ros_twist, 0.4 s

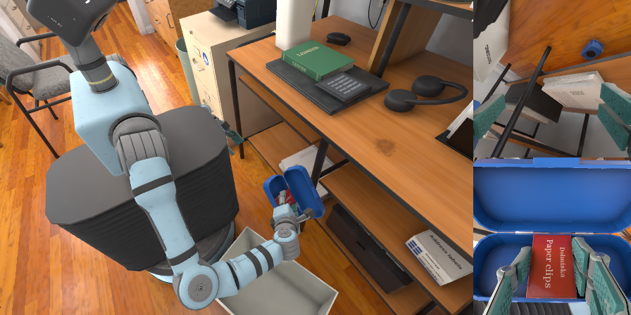R 375 -309 512, 53 65 -54, 10 -68 -73, 49. L 388 100 407, 33 -66 -67, 65 68 -34, 110. Camera 89 -617 1247, 24 60 -76, 87 -47 -10

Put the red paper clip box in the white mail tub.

right_twist: {linear: {x: -0.014, y: 0.179, z: -0.095}, angular: {x: 0.66, y: 0.21, z: 0.01}}
right_gripper: {position: 0.039}
left_twist: {linear: {x: -0.030, y: -0.090, z: 0.009}, angular: {x: -0.37, y: -0.42, z: -0.25}}
left_gripper: {position: 0.110}
